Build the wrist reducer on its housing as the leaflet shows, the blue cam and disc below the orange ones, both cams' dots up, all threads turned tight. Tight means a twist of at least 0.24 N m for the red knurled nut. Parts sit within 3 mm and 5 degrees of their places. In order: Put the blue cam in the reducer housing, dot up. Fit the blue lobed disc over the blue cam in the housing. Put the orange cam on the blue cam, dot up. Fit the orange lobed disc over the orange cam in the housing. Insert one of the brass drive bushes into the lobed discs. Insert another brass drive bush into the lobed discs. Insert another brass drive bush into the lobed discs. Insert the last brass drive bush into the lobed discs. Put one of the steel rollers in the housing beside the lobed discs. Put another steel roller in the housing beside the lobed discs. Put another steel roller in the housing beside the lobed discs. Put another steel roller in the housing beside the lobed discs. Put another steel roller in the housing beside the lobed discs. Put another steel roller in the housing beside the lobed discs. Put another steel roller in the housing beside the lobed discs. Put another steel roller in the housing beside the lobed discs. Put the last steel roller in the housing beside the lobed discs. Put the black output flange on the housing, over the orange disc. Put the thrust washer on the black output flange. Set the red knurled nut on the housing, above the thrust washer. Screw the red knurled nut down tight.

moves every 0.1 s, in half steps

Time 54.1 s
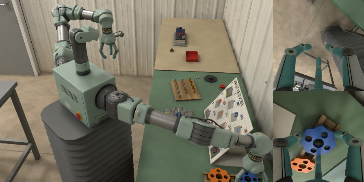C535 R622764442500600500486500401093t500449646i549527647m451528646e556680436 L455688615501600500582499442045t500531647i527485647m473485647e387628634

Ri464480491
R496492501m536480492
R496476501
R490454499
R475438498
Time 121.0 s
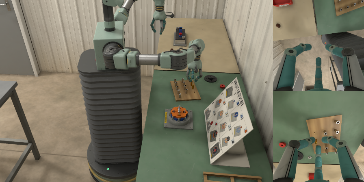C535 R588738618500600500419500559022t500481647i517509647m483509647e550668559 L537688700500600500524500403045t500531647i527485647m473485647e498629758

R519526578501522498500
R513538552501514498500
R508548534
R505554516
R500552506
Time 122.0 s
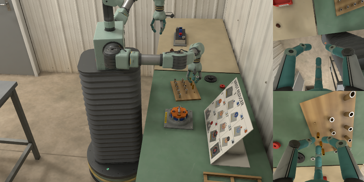C535 R592751631500600500426500567022t500481647i517509647m483509647e552678574 L537688700500600499524499403045t500531647i527485647m473485647e498629759

hold
hold
R497496497
R497496495
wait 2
R497498497
hold
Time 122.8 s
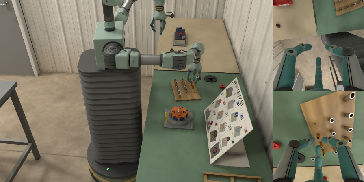C535 R591751630500600500426500567022t500481647i517509647m483509647e552678573 L537688700500600499524499403045t500531647i527485647m473485647e498629758

hold
R498512499
R498524499
R498536499
R498536499
R499530497
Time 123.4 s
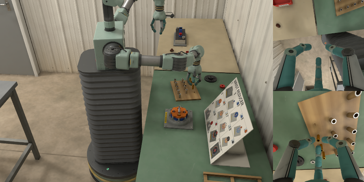C535 R592756631500600500426500567022t500481647i517509647m483509647e552681574 L537688700500600499524499403045t500531647i527485647m473485647e498629758

R499524497t500505500i495498500m504498500
Rm505498500
Rt500506500i495497500m505498500
R496498499t500505500i495497500m505497500
R496498499502498501500t500505500i495497500m505497500
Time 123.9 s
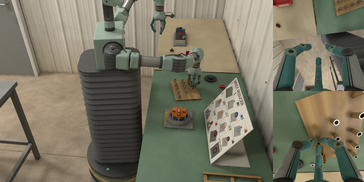C535 R592760631500600500426500567010t500488647i511506647m488507647e552684575 L537688700500600499524499403045t500531647i527485647m473485647e498629758

Rt500501499i498499499m501499499
R497494497t500505497i493496496m506496496
R497478497t500509495i488493492m511494493
R497458495t500512494i486492491m514492491
R494440487
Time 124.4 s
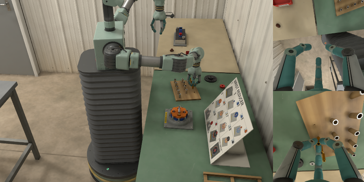C535 R592757631500600500425499566007t500489646i510505647m490506646e552682574 L537688700500600499524499403045t500531647i527485647m473485647e498629758

R489436475
R482442452
R474456429500496500500
R466466403500494500500
R460474389500492500500
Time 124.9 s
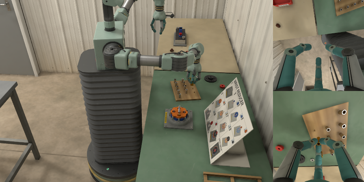C535 R588746620500600500424500565007t500489646i510505647m490506646e550674561 L537688700500600499524499403045t500531647i527485647m473485647e498629758

R457474377500492500500
R455476377500492500500
R455474377500492500500
R455474378499492502500e445474396
R455476377499492502500e439474401
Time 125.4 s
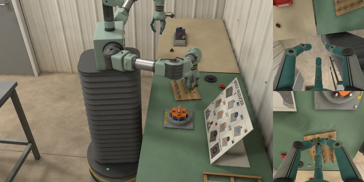C535 R579741594501600501420500560007t500489646i510505647m490506646e540669535 L537688700500600499524499403045t500531647i527485647m473485647e498629759

R455476377499492502500
R455476377500492500500
R455476378500492500500
R457476385500492500500
R460482395499492502500
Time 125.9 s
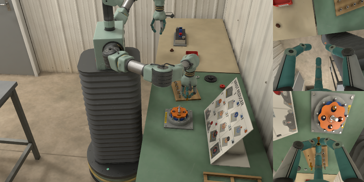C535 R570737570501600501417500556007t500489646i510505647m490506646e523665515 L537688700500600499524499403045t500531647i527485647m473485647e498628759

R468498416497494501500
R476516438
R486534464
R492540480
R496530494
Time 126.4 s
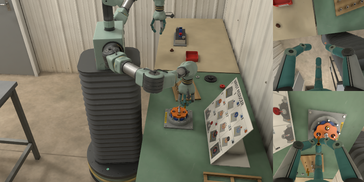C535 R565741555500600500415500553007t500489646i510505647m490506646e514668507 L537688700500600500524500403045t500531647i527485647m473485647e498628759

hold
hold
R497498501
hold
hold
